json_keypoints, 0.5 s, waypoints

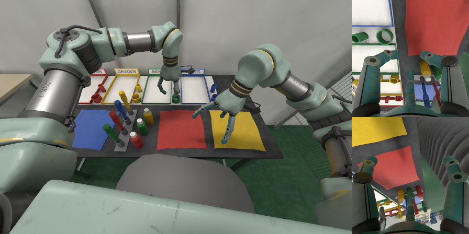R 386 -101 1000, -15 25 -96, -77 57 27, 142, tips 0 -82 147, 71 41 147, -71 41 147. L 560 98 990, 0 0 -100, -79 -62 0, 51, tips 0 33 147, 29 -17 146, -29 -17 146. Base. Head 8 52. Camera 101 10 1383, 61 9 -79, 14 -99 0
{"right": {"points": [404.3, -131.4, 1114.3, 448.5, -147.5, 977.4, 323.1, -55.0, 1021.9], "thumb": [0.0, -81.8, 146.7], "index": [70.7, 40.8, 146.7], "middle": [-70.7, 40.8, 146.7]}, "left": {"points": [560.4, 97.2, 1110.0, 532.2, 75.5, 990.0, 588.2, 119.8, 990.0], "thumb": [0.0, 33.4, 146.7], "index": [29.4, -16.8, 146.4], "middle": [-29.4, -16.8, 146.4]}, "base": [0.0, 0.0, 0.000], "head": [0.141, 0.908]}

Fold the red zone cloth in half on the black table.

{"right": {"points": [379.9, -50.0, 1137.9, 455.8, -80.2, 1018.3, 305.1, -20.4, 1017.5]}, "left": {"points": [560.3, 97.6, 1110.0, 531.9, 75.7, 990.0, 588.5, 120.3, 990.1], "thumb": [0.0, 34.2, 146.8], "index": [29.8, -16.9, 146.5], "middle": [-29.8, -16.9, 146.5]}, "base": [0.1, -0.1, 0.000]}
